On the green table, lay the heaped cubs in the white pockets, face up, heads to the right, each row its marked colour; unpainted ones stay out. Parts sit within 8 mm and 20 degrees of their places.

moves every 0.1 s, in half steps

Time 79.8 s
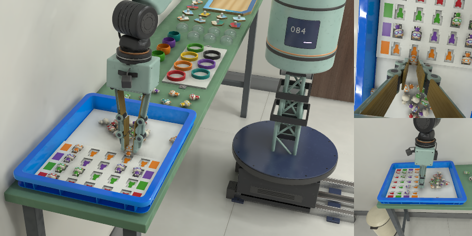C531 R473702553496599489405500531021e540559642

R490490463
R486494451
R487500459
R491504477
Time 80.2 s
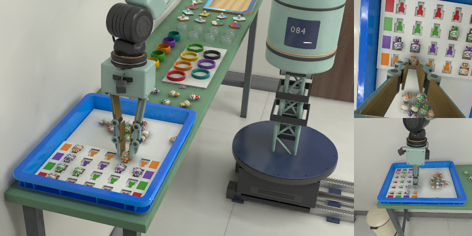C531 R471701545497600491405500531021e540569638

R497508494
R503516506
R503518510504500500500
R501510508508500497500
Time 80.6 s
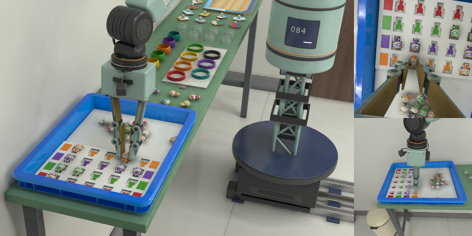C531 R471703546497600492405499530021e540570638

R500510502512500497500
R500504502512500497500
R502504502510500497500
R502504504506500499500
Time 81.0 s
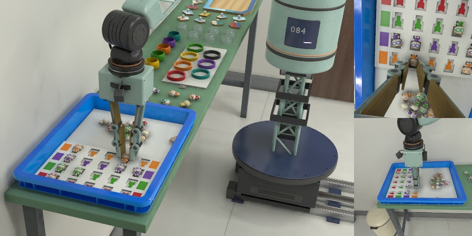C531 R471704546499600499405500530021e540580636

hold
R502502500502500500500
hold
hold
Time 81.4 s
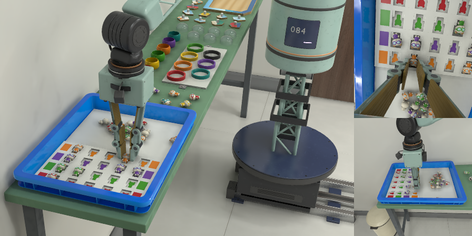C531 R472705547499600500405499530021e540582635

hold
hold
R500500500500500500516
hold
hold
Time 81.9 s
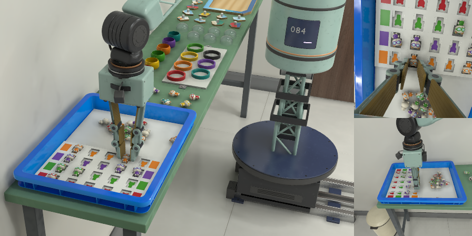C531 R472705547499600500405499530031e540582635

hold
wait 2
R500498500
R500480500500498500500
R502462504500494500500
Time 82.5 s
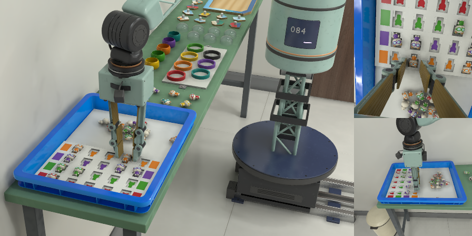C531 R472704547500600500405500530037e540581636

R511454525498476500500
R522466552500454500500
R533482575500436500500
R535498578502430500500
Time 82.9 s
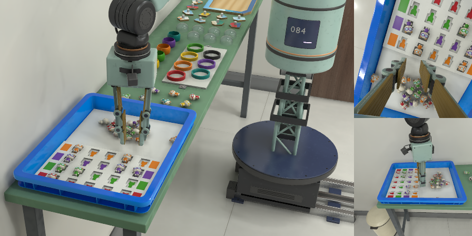C531 R476697555499600499400499501037e542560640

R530516567502442498500
R519522546502460498500
R509520523504480498500
R503508508
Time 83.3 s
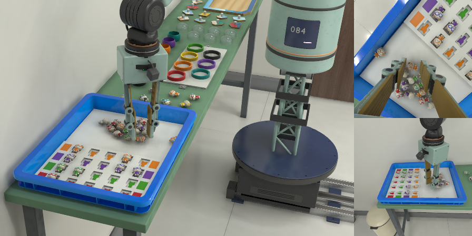C531 R480700566499600498405498470037e542550644

hold
hold
R500500500500500500500
hold
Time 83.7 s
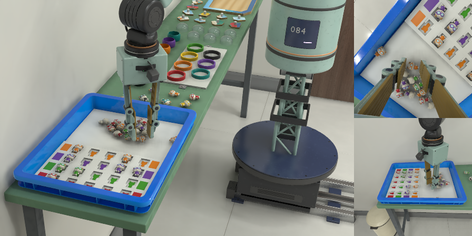C531 R480700566500600500405499470037e542551644

R498504500
R496512498502500498500
R496518498
R498518498
